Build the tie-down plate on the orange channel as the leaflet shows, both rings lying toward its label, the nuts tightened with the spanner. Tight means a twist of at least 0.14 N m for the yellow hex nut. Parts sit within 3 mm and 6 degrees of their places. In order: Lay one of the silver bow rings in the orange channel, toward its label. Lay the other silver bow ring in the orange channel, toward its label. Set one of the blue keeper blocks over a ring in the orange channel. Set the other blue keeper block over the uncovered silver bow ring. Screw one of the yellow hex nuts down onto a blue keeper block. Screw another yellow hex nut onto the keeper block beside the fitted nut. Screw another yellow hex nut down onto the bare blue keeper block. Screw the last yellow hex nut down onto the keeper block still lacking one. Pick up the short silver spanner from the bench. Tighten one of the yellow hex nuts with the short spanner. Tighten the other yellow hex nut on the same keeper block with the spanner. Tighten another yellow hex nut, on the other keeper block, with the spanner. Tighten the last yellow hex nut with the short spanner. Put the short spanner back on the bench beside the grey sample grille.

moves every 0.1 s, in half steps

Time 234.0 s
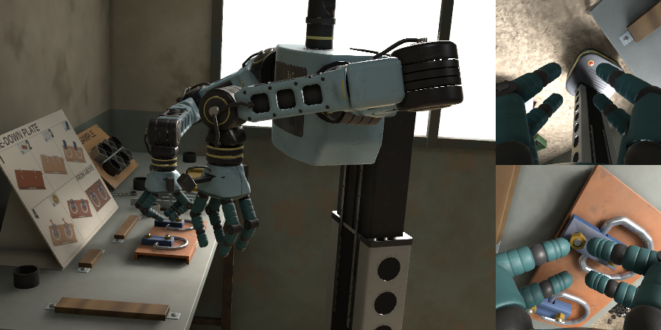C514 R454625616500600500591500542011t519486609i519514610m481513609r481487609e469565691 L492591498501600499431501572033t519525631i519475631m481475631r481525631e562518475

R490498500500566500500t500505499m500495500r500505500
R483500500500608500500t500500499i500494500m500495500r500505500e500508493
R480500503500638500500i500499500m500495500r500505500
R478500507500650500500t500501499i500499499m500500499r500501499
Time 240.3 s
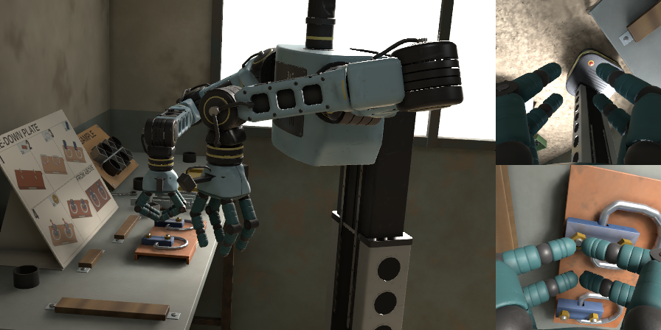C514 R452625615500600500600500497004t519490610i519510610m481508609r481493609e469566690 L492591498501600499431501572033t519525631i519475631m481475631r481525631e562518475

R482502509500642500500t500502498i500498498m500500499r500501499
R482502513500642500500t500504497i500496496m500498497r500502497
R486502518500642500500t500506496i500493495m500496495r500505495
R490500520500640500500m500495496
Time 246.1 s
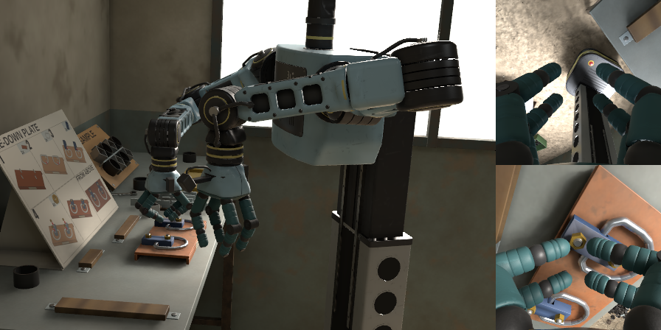C514 R454625616500600500590500543011t519486609i519514609m481513609r481486609e468564691 L492591498501600499431501572033t519525631i519475631m481475631r481525631e562518475

R494500499500546500500t500505500r500505500
R486500498500588500500t500505500i500495500m500495500r500505500
R480500500500624500500t500499500i500499500m500495500r500505500e502512493
R478500504500646500500t500499500i500500499r500505500e505512496
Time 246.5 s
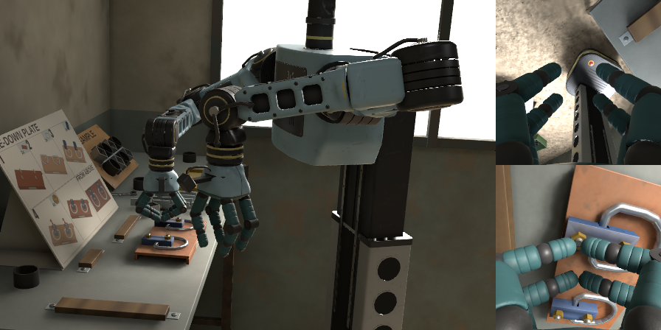C514 R453625615500600500599500514003t519491610i519510610m481508609r481492609e469566690 L492591498501600499431501572033t519525631i519475631m481475631r481525631e562518475

R480502510500654500500t500502498i500497497m500499498r500501498
R479502513500656500500t500504497i500495496m500498496r500503496
R483502517500656500500t500506496i500492495m500496495r500505494
R487500522500656500500t500505497r500505496
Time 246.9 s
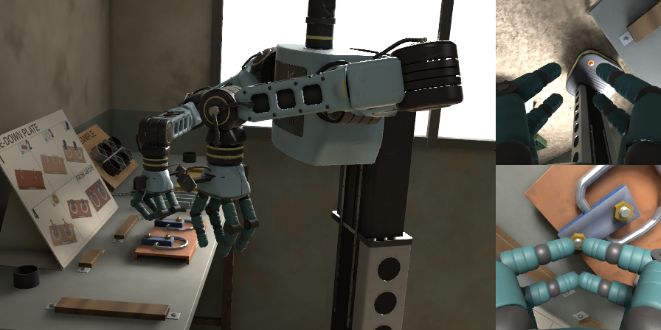C514 R449625617500600500566500425005t519490609i519510609m481506607r481494608e471568690 L492591498501600499431501572033t519525631i519475631m481475631r481525631e562518475

R493500525500656500500r500504497
R497500527500656500500
R502500526500654500500
R509502526500654500500
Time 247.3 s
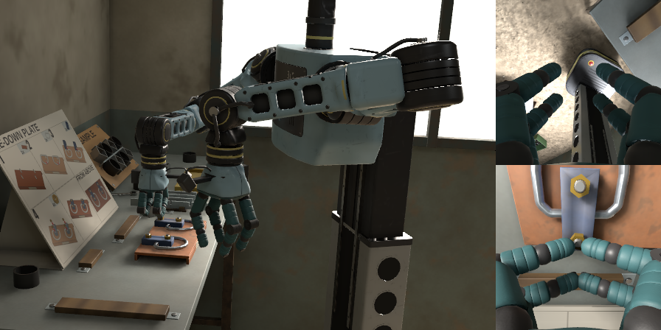C514 R448625621500600500483500402005t519490609i519510609m481506607r481494607e475571693 L492591498501600499431501572033t519525631i519475631m481475631r481525631e562518475

R514502522500656500500
R518502521500656500500
R522502516500656500500
R524502512502656499500e524520505
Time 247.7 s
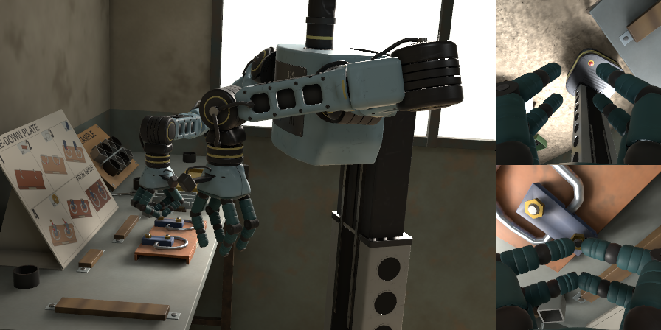C514 R450625624500600499418499443005t519490609i519510609m481506607r481494607e480574695 L492591498501600499431501572033t519525631i519475631m481475631r481525631e562518475

R526502505502656499500
R527502500502656499500
R525502494500656500500
R525502489500656500500
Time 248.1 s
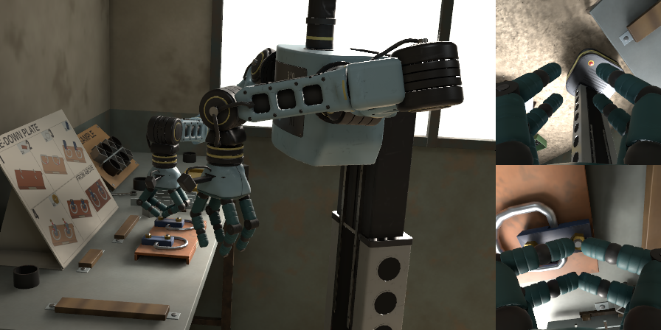C514 R454625624500600500408500539005t519490609i519510609m481506607r481494607e484579694 L492591498501600499431501572033t519525631i519475631m481475631r481525631e562518475

R519502489500628500500
R512502493500580500500
hold
hold
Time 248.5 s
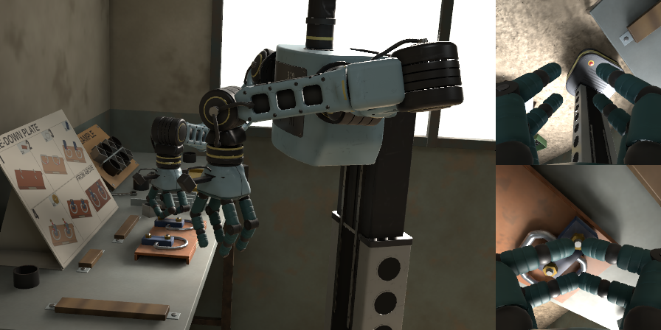C514 R456625623499600500442500582005t519490609i519510609m481506607r481494607e487584692 L492591498501600499431501572033t519525631i519475631m481475631r481525631e562518475

hold
hold
R502500503502490499500t500504497i500494496m500497498r500503498
R499500506502474499500t500501499i500498498m500499499r500501499
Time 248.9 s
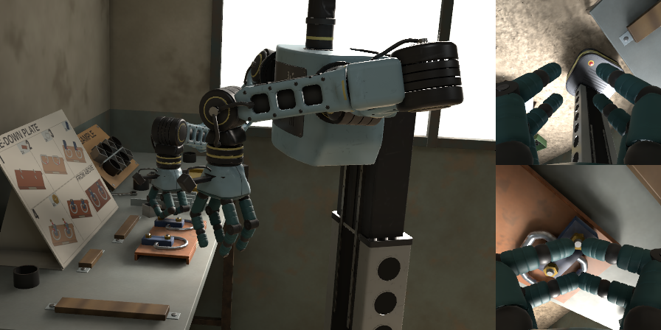C514 R456625623499600500442500582005t519490609i519510609m481506607r481494607e487584692 L492591498501600499431501572033t519525631i519475631m481475631r481525631e562518475

R494500509500432500500t500499500i500501500m500501500r500499500
R487500512500392500500t500496500i500504500m500503500r500497500
R481498511500362500500t500495500i500505500m500504500r500496500
R478498511500348500500t500497500i500504500m500505500r500494500
